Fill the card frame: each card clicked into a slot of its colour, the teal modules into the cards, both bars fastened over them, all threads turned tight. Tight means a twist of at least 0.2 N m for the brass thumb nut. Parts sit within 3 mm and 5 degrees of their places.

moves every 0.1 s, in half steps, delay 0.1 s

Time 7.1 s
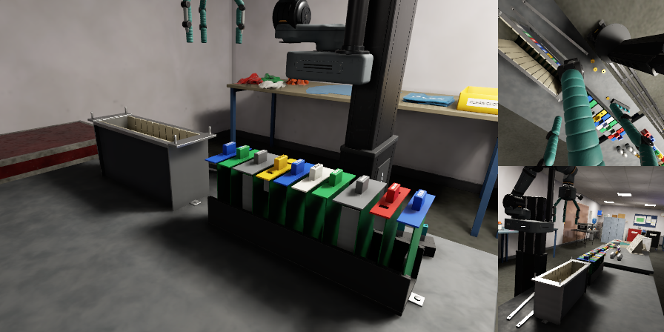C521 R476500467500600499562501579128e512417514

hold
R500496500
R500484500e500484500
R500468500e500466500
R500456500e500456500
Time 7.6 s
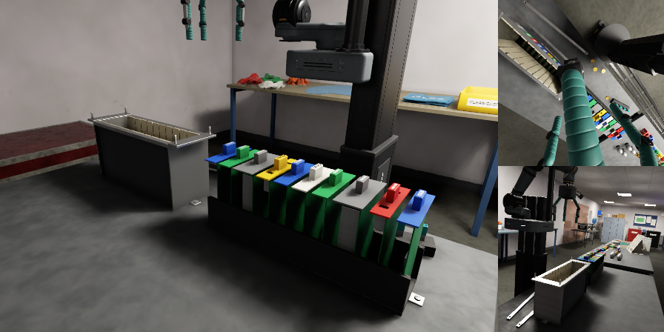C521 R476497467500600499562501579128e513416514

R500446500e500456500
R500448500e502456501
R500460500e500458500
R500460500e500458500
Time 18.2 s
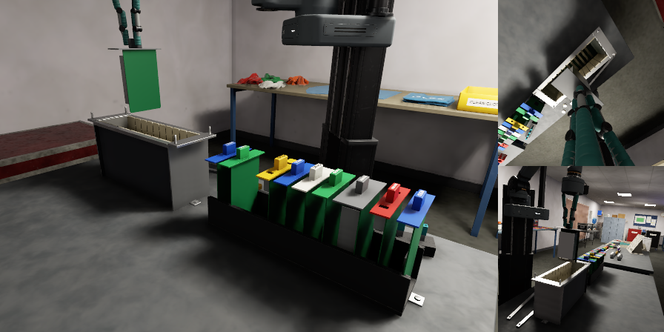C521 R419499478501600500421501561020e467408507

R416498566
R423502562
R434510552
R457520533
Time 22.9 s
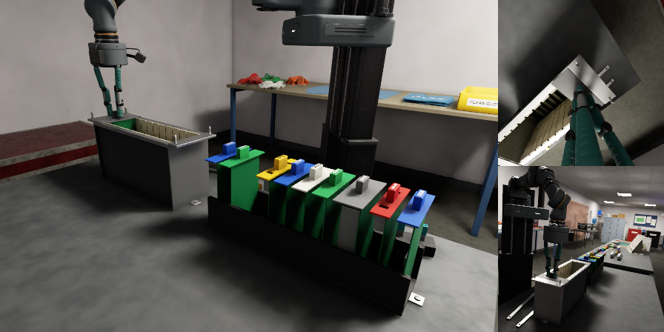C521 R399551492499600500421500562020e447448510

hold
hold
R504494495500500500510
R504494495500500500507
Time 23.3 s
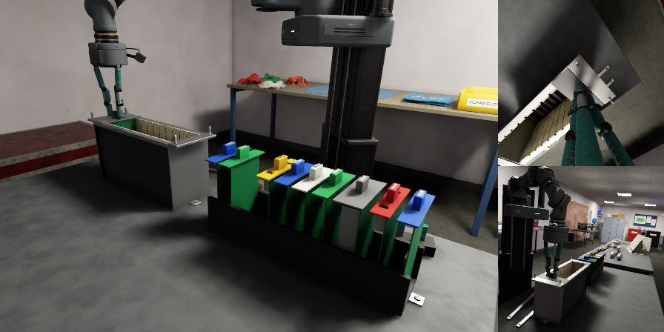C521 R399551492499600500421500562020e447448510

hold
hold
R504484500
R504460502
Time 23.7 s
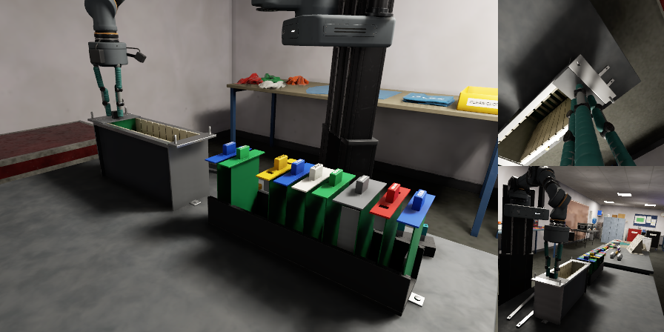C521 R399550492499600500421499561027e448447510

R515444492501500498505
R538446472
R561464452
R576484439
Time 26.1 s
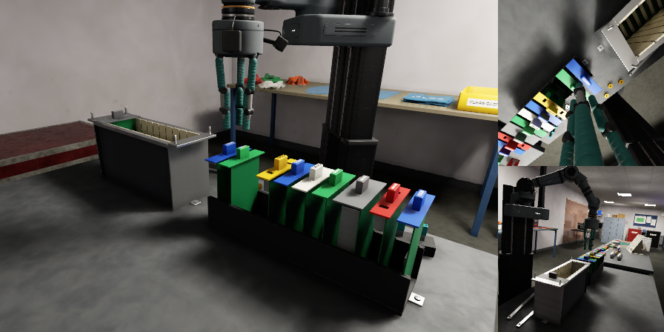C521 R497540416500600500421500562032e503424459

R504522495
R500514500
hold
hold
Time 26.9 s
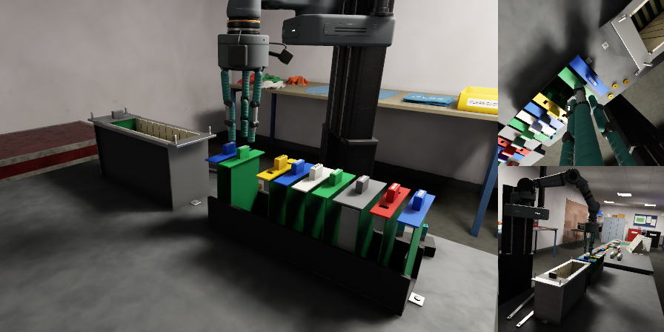C521 R498548415500600500421500562032e505431455

R498542499
R500524500
hold
R500500500
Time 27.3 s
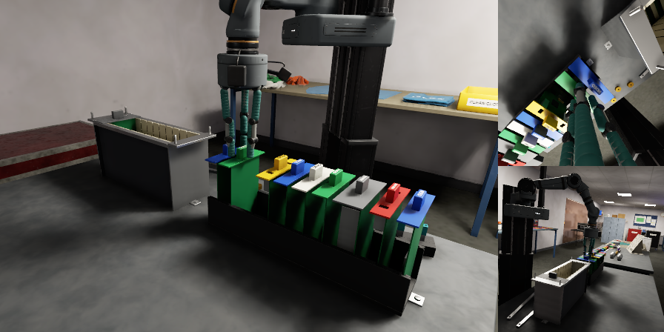C521 R498554415500600500421500562032e504436453

R500500500500500500468
hold
hold
hold
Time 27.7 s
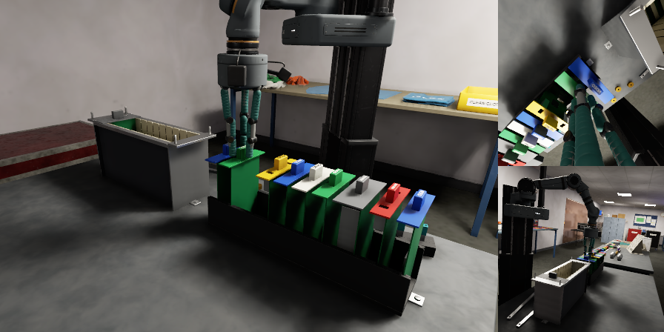C521 R498554415500600500421500562021e504436453

hold
hold
hold
hold
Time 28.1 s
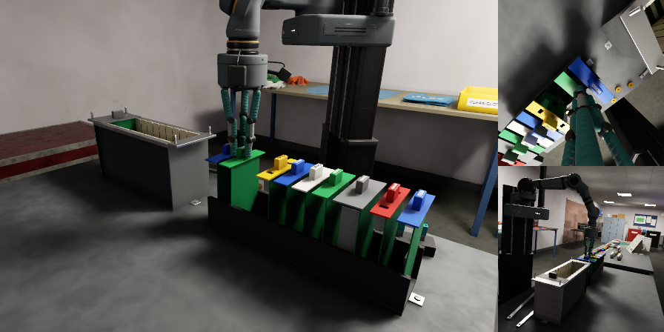C521 R498554415500600500421500562020e504436453

R500494500
R500470500
R500442500
R500416500
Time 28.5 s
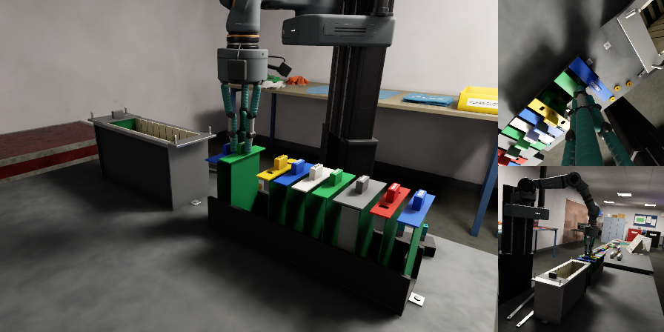C521 R498548415500600500421500562019e505431455

R500400500
R498394499
R498394499
R500394500
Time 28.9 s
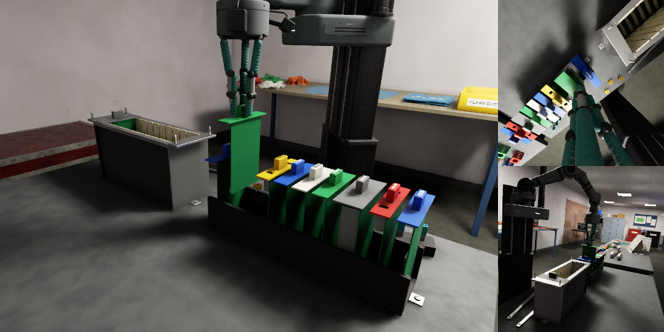C521 R498525415500600499421501562019e506416462

R500394500
R497394501
R489400508
R463428531
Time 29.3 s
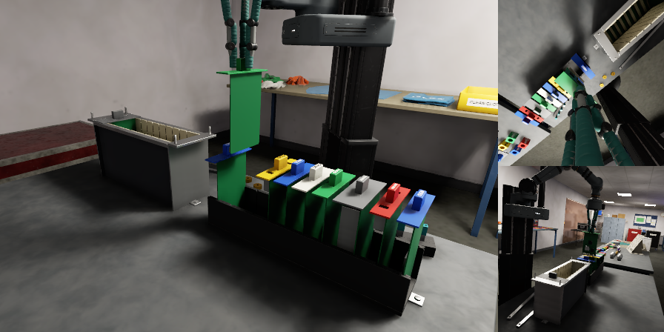C521 R498505415500600499421501562019e507407467

R436460553
R419484565
R414496567
R416500568
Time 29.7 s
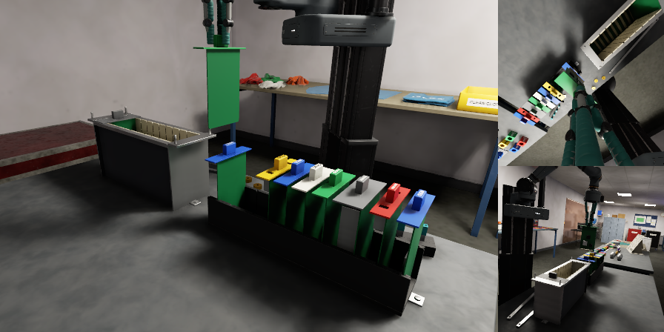C521 R483497427500600499421501562019e502401477

R419500565
R421500566e459506547
R418498567e459506547
R417498569
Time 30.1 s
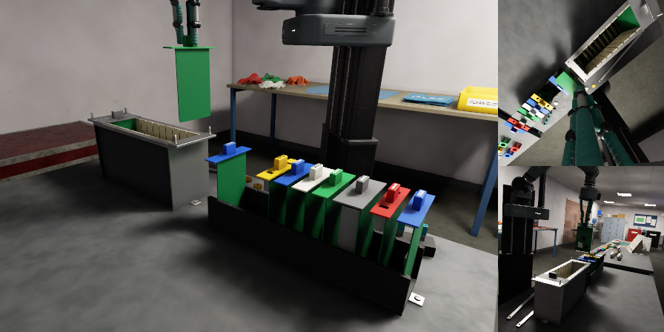C521 R463497443500600500421500562019e490401489

R416500566
R417502564
R417500564
R418498567
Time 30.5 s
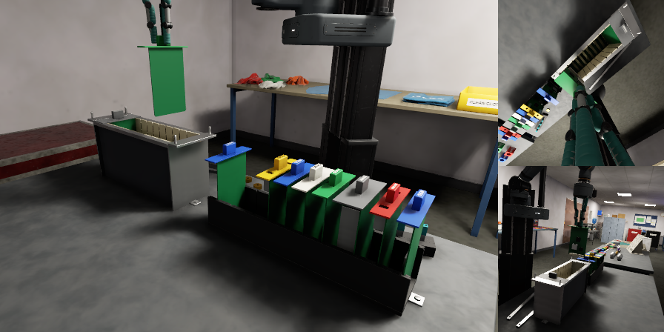C521 R446497455500600500421500562019e483402495

R418498567
R418500567
R417500564
R417500564
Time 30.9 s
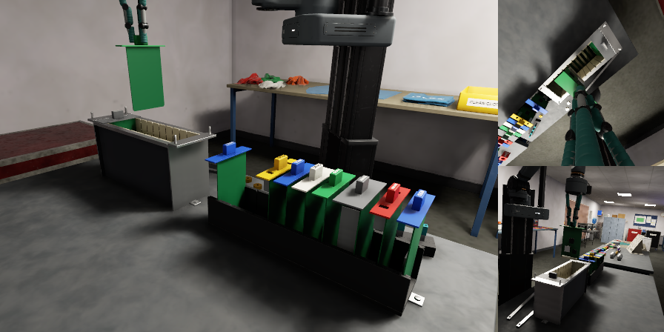C521 R426497471501600500421501562019e471406504

R419502565
R426506560
R438512550
R462522528
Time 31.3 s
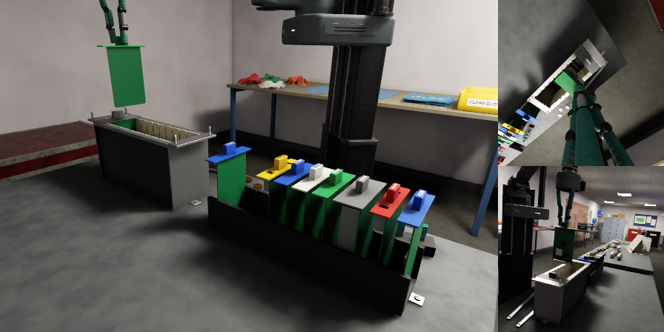C521 R409499484501600500421501562019e461414509

R484528510
R496520503
R500510500
R503506499
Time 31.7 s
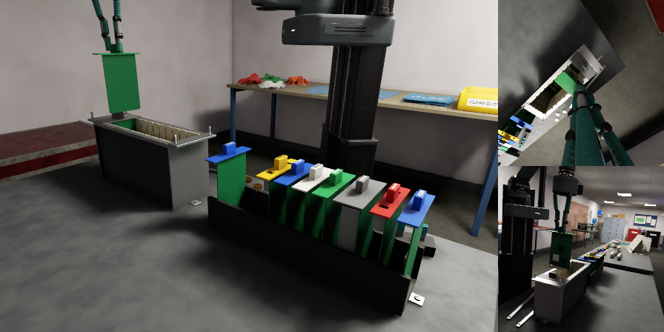C521 R407503486500600500421500562019e459416510

hold
hold
hold
R500516500
R503532499500498500500
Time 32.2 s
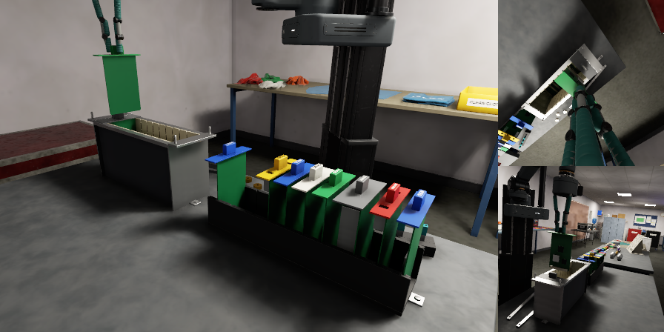C521 R407504485500600500421500562019e459416510

R503534499
R500526500
R502522501
R500518500
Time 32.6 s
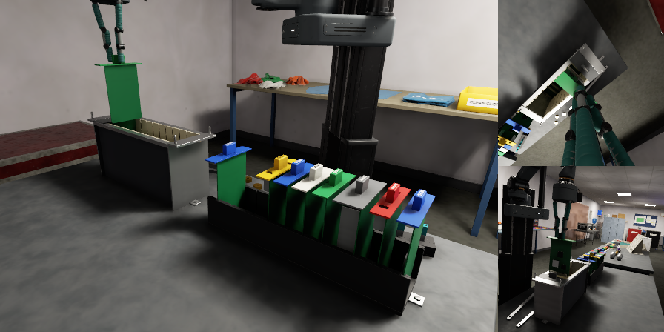C521 R408511485500600500421500561019e458419509

R503510499
hold
hold
hold
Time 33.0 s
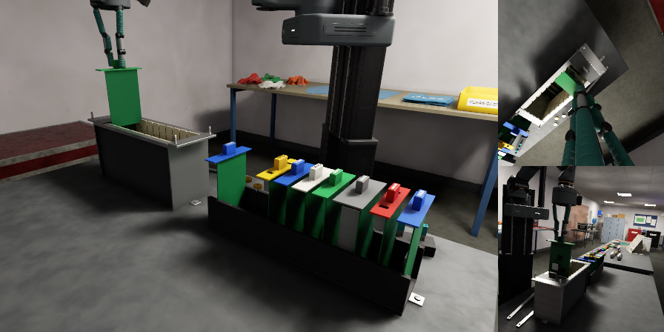C521 R407513485499600501421499561019e458419509

R500524500497498496500
R500552500
R503574499
R504584497
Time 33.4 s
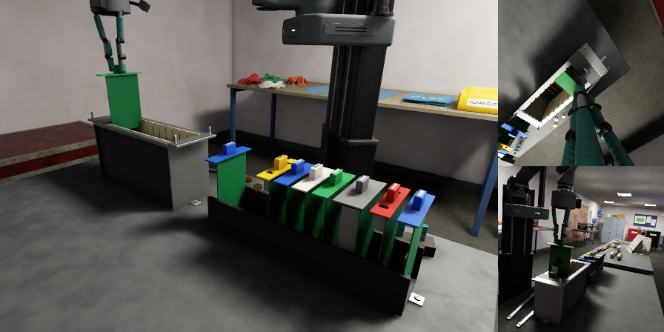C521 R407521486500600500421500561019e456424509

R504588497
R505588498
R505584498
R506574496
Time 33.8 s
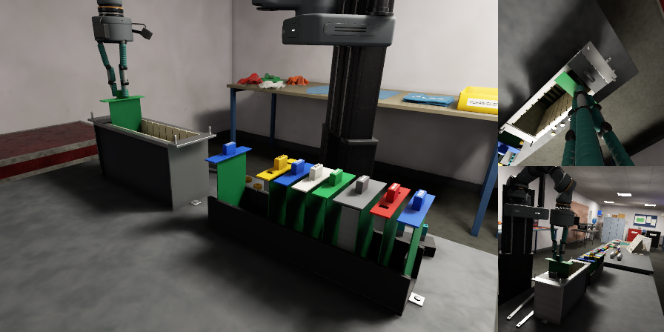C521 R407538486500600500421500561019e452435507

R506570496
R506566496
R505560494
R507552495
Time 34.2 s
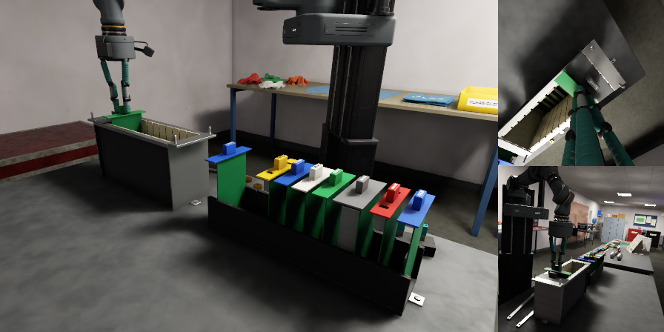C521 R407548486500600499421500561019e450442506

R507538495
hold
hold
R507510495
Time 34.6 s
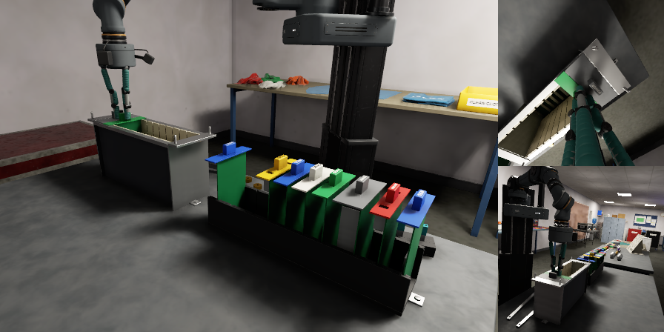C521 R407551486500600500421500561019e450444506

R507496495
R507494495
hold
hold
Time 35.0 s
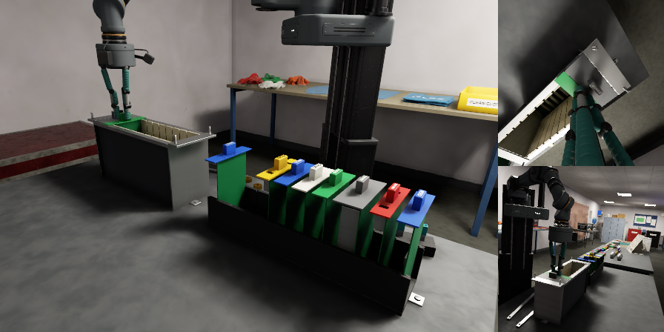C521 R407551486500600500421500561019e450442506

R507494495501500498510
R507494495501500498507
R507496495501498498500
hold
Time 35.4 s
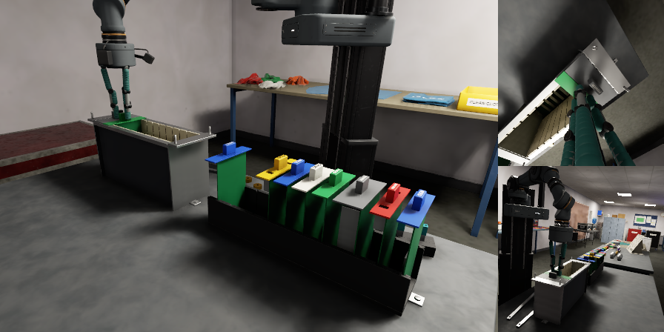C521 R407551485499600500421500561027e450442506

R504486500
R502464501
R502444501e510468512
R502438501
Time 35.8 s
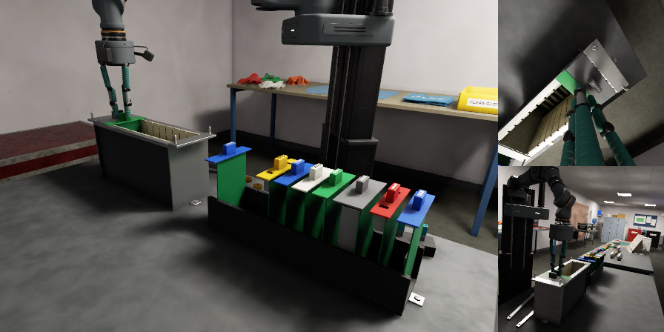C521 R407548485500600500421500561027e451440506

R501454503
hold
hold
hold
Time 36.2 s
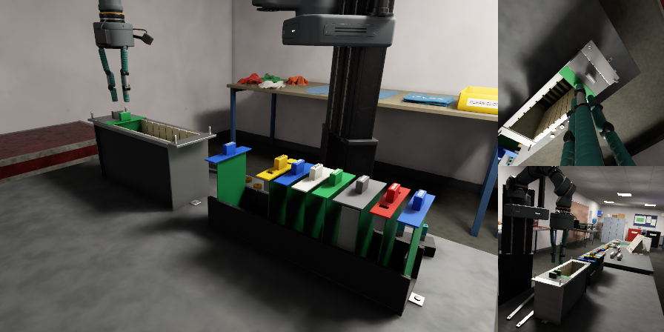C521 R407538486500600500421500561027e453434508

hold
B500500503
R500500500 B499500511
B499501522
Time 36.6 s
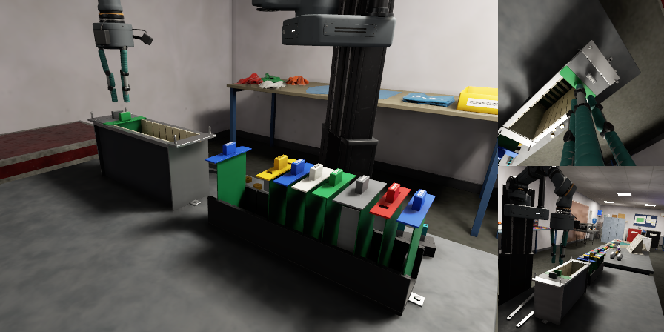C521 R407538485500600500420500560027e453434506

B500501533
B499501544
B499501553
B499501561
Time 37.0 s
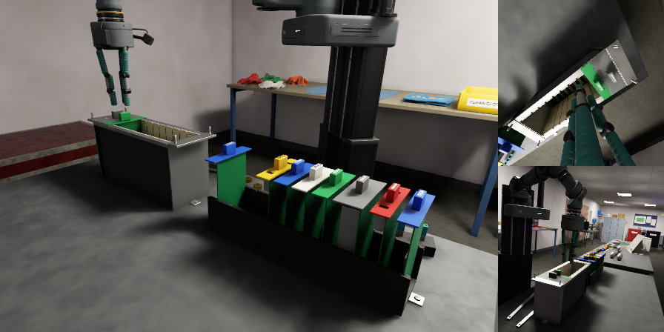C521 R414538466501600500414500551027e458434491

B499501567
B499502572
B499502576
B499502578
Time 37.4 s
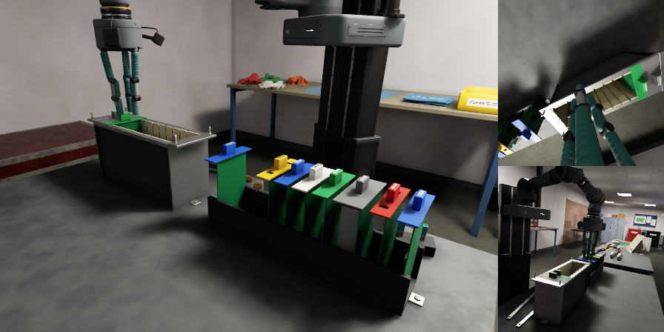C521 R430538439501600500406500535027e467434473

B499502577
B499502574
B499502571
B500502566
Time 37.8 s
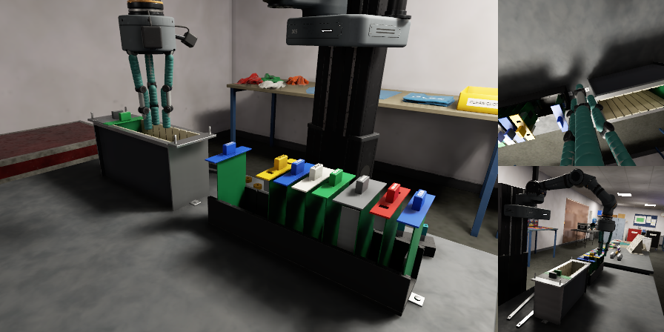C521 R460538405500600501400500509026e489434446

B500502559
R498500499 B499502551
B500501541
B500501531
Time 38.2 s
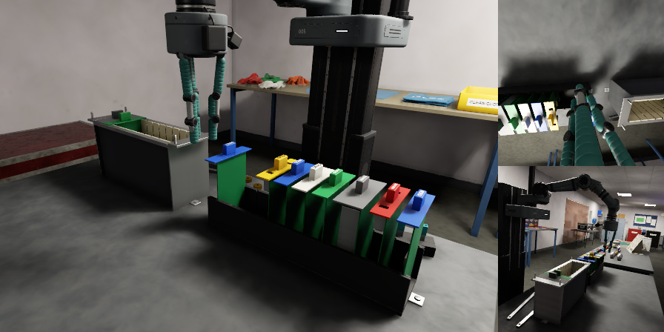C521 R482538389500600501400500494026e502434435

B500500520
B500500509
hold
hold
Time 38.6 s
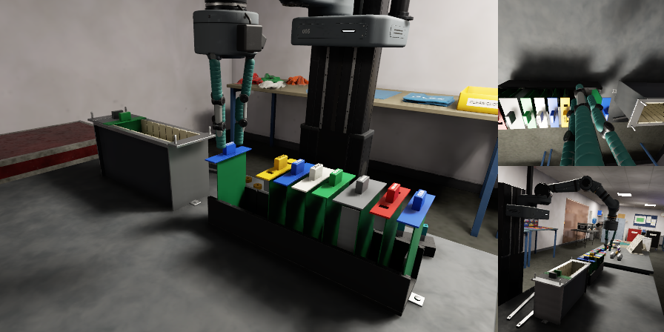C521 R492538383500600501401500487026e509434431

hold
hold
R529500492500510500505
R559500484500520500500
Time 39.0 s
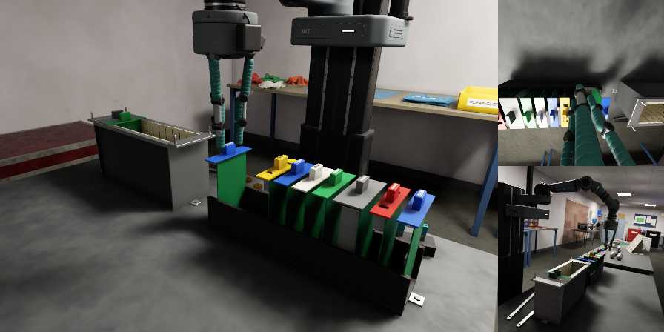C521 R492538383500600500401500487027e509434431

R585500477500526500500
R595500473499532502500
R603500472499534502500
R602500474500534500500
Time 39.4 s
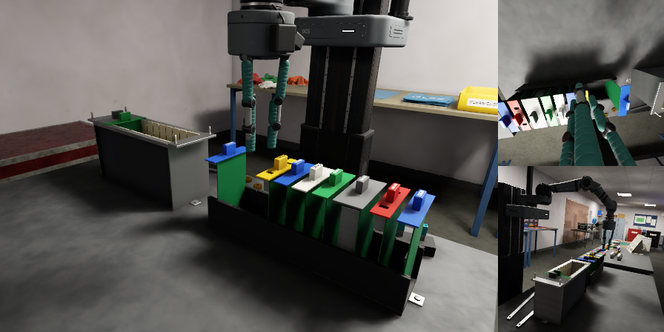C521 R509538379500600500400500506032e519432427

R603500472500534500500
R603500472500534500500
R603500472500534500500
R601500471500534500500
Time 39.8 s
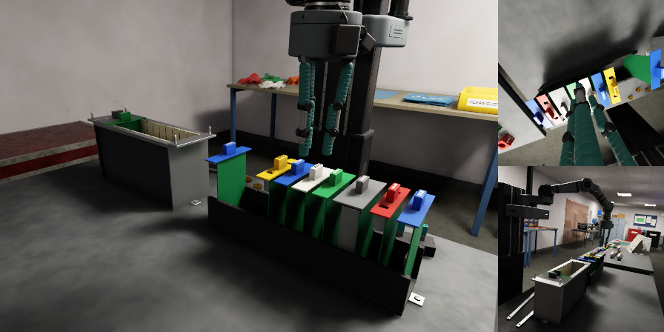C521 R534538373500600500406500535032e537432421

R601500471500534500500
R595502475500534500500
R574508481498526499500
R549516486498516499500
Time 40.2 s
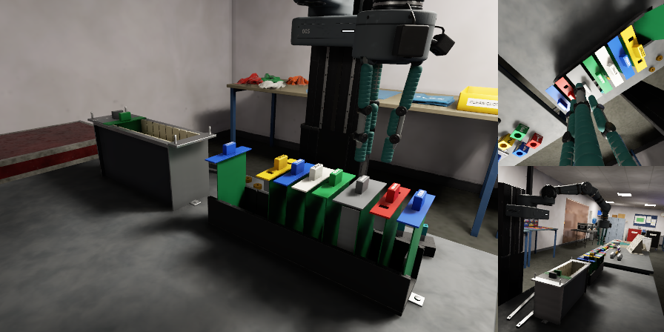C521 R553538368500600501417499556032e549435418

R523522494498508499500
R508524497
R501518498
R501508498
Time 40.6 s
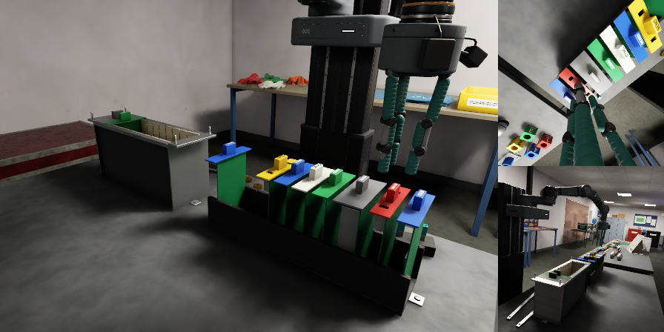C521 R560543366500600500421500562032e553439416

R500502500500500500500
hold
hold
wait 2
R497500501
